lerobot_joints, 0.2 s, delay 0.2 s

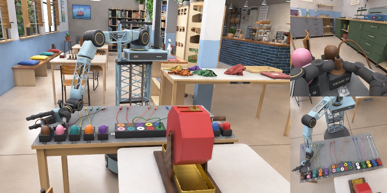R joints 54 85 7 72 158 56 -88, 754 -705 50, 82 -55 -17, -56 -83 -1, 17, tips 0 -22 158, 30 124 157, 0 19 160, -30 125 157. Torso joints 640. Base. Camera 1984 -549 614, -91 29 -31, 30 95 4
{"j1.pos": 54.3, "j2.pos": 85.0, "j3.pos": 7.1, "j4.pos": 71.8, "j5.pos": 158.2, "j6.pos": 56.0, "j7.pos": -87.9, "grip.pos": 11, "thumb_x.pos": 0.0, "thumb_y.pos": -21.6, "thumb_z.pos": 157.9, "index_x.pos": 30.3, "index_y.pos": 124.3, "index_z.pos": 156.9, "middle_x.pos": 0.0, "middle_y.pos": 19.1, "middle_z.pos": 160.2, "ring_x.pos": -30.3, "ring_y.pos": 124.6, "ring_z.pos": 156.9, "t1.pos": 640.1, "forward.pos": 0.0, "left.pos": 0.0, "turn_left.pos": 0.0}

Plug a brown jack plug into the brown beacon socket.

{"j1.pos": 54.4, "j2.pos": 80.2, "j3.pos": 7.7, "j4.pos": 75.3, "j5.pos": 158.6, "j6.pos": 49.5, "j7.pos": -88.7, "grip.pos": 11, "thumb_x.pos": 0.0, "thumb_y.pos": -21.6, "thumb_z.pos": 158.4, "index_x.pos": 30.3, "index_y.pos": 125.2, "index_z.pos": 156.5, "middle_x.pos": 0.0, "middle_y.pos": 19.2, "middle_z.pos": 160.5, "ring_x.pos": -30.3, "ring_y.pos": 125.1, "ring_z.pos": 156.5, "t1.pos": 641.3, "forward.pos": 0.0, "left.pos": 0.0, "turn_left.pos": 0.0}
